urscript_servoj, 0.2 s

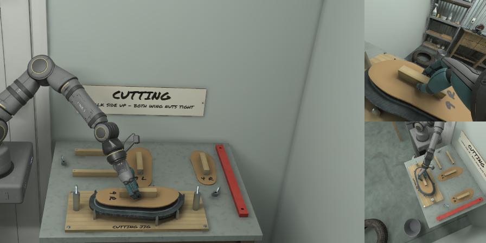R joints -42 49 -68 107 29 19 72, 551 -184 83, 49 0 -87, 0 -100 0, 17, tips 12 24 104, 17 54 105, 3 54 105. Torso joints 501. Base. Camera 442 -1552 1095, 15 87 -48, 99 -12 9
servoj([-0.7313, 0.8556, -1.1908, 1.8633, 0.5031, 0.3263, 1.2555])
rq_move(201)
set_thumb([0.012, 0.024, 0.104])
set_index([0.017, 0.054, 0.105])
set_middle([0.003, 0.054, 0.105])
set_torso([0.501])
set_base([0.000, 0.000, 0.0000])

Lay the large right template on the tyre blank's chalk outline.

servoj([-0.7366, 0.8759, -1.1883, 1.8681, 0.5068, 0.3121, 1.2656])
rq_move(249)
set_thumb([0.013, 0.039, 0.099])
set_index([0.017, 0.045, 0.102])
set_middle([0.003, 0.047, 0.103])
